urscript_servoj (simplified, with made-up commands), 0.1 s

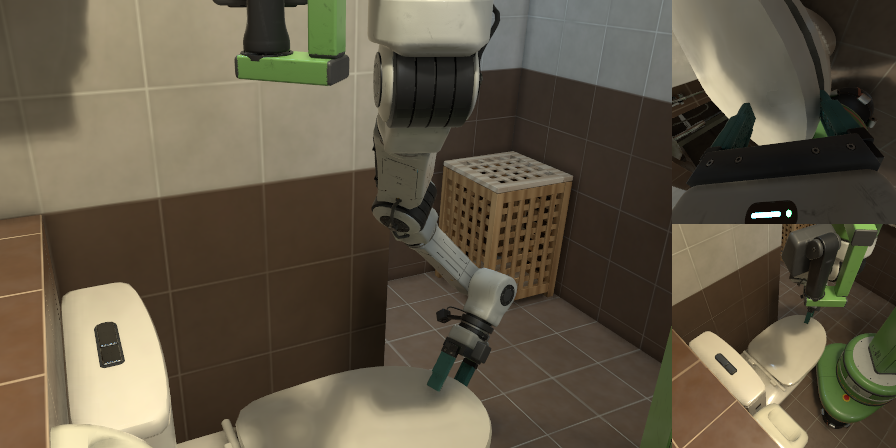R joints 65 48 116 43 -79 -84 82, 312 -292 469, 27 58 -77, -32 -69 -64, 88. Torso joints 338. Camera 165 741 1274, 32 -86 -40, -93 -35 1
servoj([1.1378, 0.8346, 2.0183, 0.7515, -1.3728, -1.4706, 1.4354])
rq_move(18)
set_torso([0.338])

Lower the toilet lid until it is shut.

servoj([1.1950, 0.8218, 1.9811, 0.6603, -1.3828, -1.4650, 1.4830])
rq_move(20)
